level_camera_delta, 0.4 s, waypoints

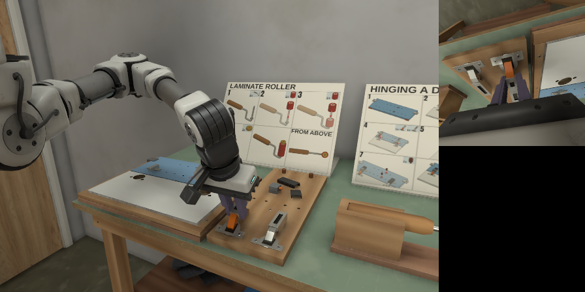R 23 308 528, 20 92 34, -86 0 51, 19. Base. Camera 344, -1 30 95, 100 4 0

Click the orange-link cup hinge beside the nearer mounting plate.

R492476507509500494481 B500500500
